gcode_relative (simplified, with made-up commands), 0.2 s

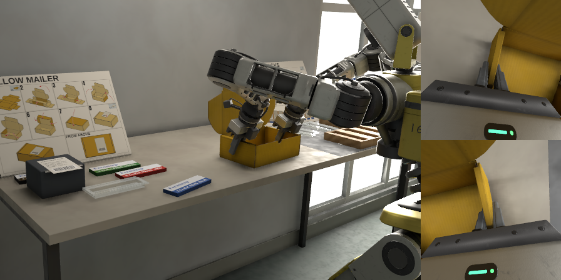R 527 -95 24, 41 3 -91, 7 -100 0, 9. L 510 134 41, 44 -1 -90, 7 -100 5, 13. Base. Camera -578 1168 474, 74 -63 -26, -64 -77 4

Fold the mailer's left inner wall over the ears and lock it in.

T1 G91 G1 X0.0 Y0.0 Z0.0 A0.0 B0.0 C0.0 S0.0
T2 G91 G1 X0.6 Y0.5 Z0.2 A2.2 B0.1 C0.3 S7.4
